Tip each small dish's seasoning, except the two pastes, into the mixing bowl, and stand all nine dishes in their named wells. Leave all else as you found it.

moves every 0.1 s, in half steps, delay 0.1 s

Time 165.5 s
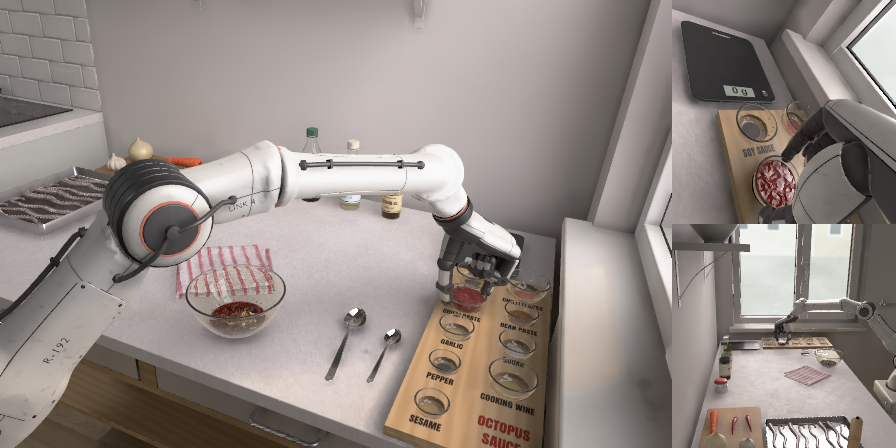C526 R570633449500600500592500538046t521520677i521611678m509564589r486561580l469559573e454562375

Rt500498500i500502500
Rt500497500i500502500
Rt500497500i500502500
Rt500499500m500498506r500500504l501498503
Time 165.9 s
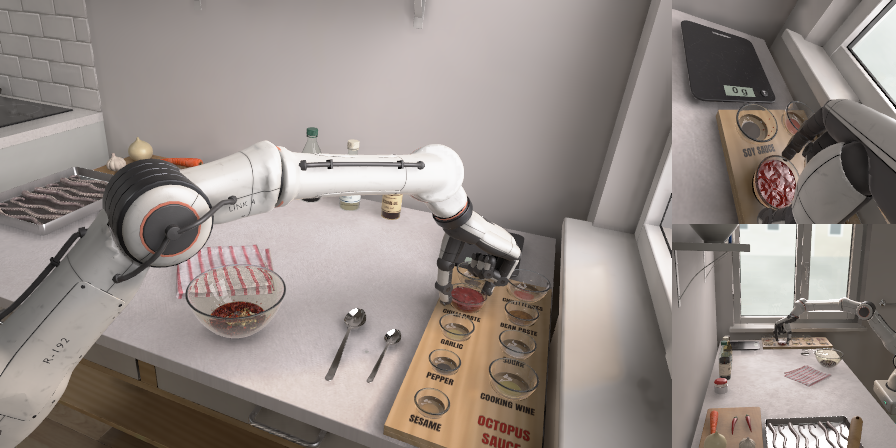C526 R570633449500600500592500538050t521518677i521614678m509564589r486561580l469559573e454562375

Rt500498500i500503500m500497510r500499506l501496505
R498492499m500497511r500495507l501498507
R496482498m500500509r500497507l500499504
R494466495m500501506r500501505l500500503
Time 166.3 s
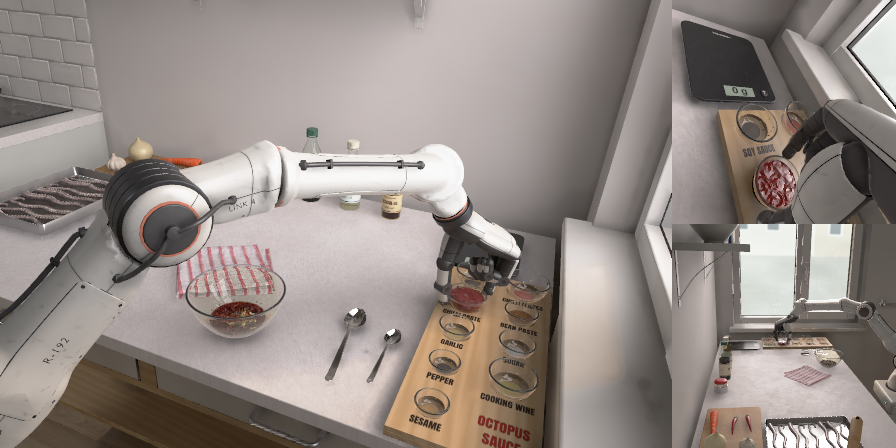C526 R570632449500600500592500538051t521516677i521617678m509561600r486557587l470556579e454562375

R486444488t500495500i500505500m500501504r500501505l500500502
R473424482t500493500i500508500r500500503l501500502
R460408473l501500502
R450400466t501496500r500499502l501500503
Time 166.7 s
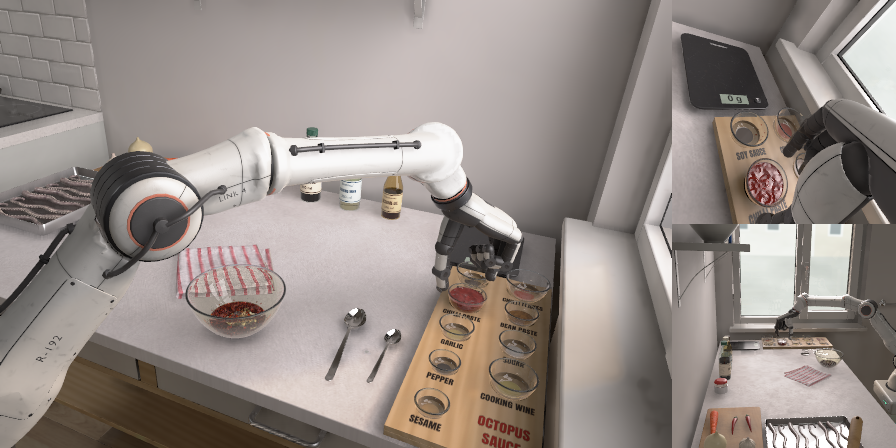C526 R566619446500600501593499538060t521511677i521623678m509562605r486558592l470556582e449557371

R448404465
R455422468l500500502
R471450478
R486474488
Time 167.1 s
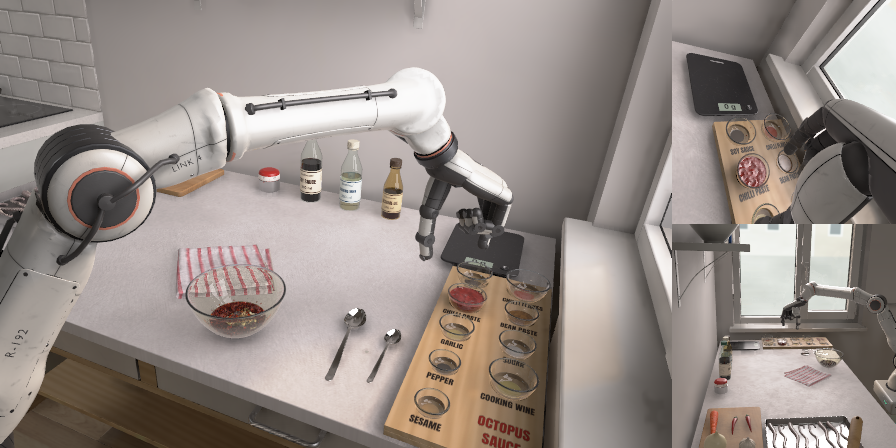C526 R557602440501600501592499538064t521508677i521625678m509562605r486557594l470556584e441551366

R493490496
hold
hold
hold
